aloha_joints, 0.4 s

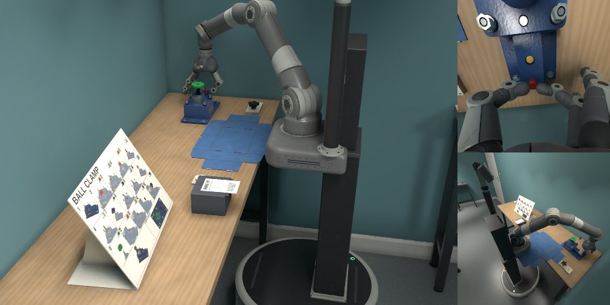R joints 50 43 11 74 -29 73 -50, 545 -452 66, 1 -1 -100, 99 -15 1, 10, tips 0 -19 158, 30 97 176, 0 15 160, -30 95 176. Torso joints 665. Base. Camera -110 1823 953, 21 -87 -45, -97 -23 -1
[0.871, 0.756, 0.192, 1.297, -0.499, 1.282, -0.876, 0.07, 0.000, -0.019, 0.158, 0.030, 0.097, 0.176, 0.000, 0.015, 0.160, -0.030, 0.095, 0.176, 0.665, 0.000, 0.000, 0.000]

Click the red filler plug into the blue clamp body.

[0.867, 0.784, 0.190, 1.300, -0.492, 1.249, -0.862, 0.00, 0.000, -0.002, 0.148, 0.030, 0.095, 0.176, 0.000, -0.012, 0.142, -0.030, 0.096, 0.175, 0.664, 0.000, 0.000, 0.000]
